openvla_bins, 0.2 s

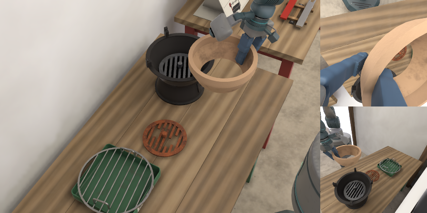R 268 -157 1328, -20 71 67, -85 22 -48, 15. Camera 1218, -3 -62 -78

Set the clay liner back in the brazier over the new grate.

111 119 135 129 148 151 0
